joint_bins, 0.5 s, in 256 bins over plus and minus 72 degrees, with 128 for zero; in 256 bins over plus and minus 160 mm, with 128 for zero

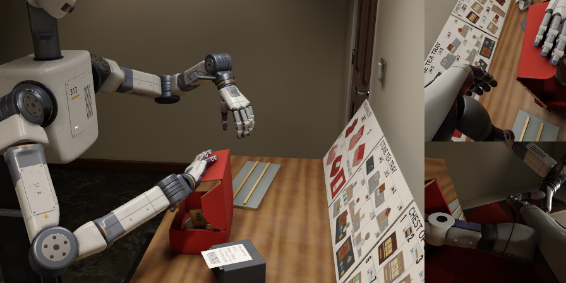R joints 26 33 -49 109 89 -28 -87, 488 44 162, 58 57 -59, -28 81 51, 96, tips 118 -5 49, 27 144 96, 4 151 104, -17 143 100, -33 110 98. L joints 50 54 -35 110 79 -79 -8, 527 221 273, 1 -1 -100, -64 77 -1, 76, tips 15 -1 124, 21 -92 125, 4 -92 125, -13 -93 122, -28 -94 107. Torso joints 771. Base. Camera 721 -1237 786, -17 92 -35, 99 17 -2

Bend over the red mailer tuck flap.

139 145 136 146 127 116 167 255 130 133 118 128 126 131 128 128 128 128 128 128 127 133 123 128 128 128 129 128 128 128 201 128 128 128 128 128 128 128 128 128 128 128 128 128 128 128 128 128 128 128
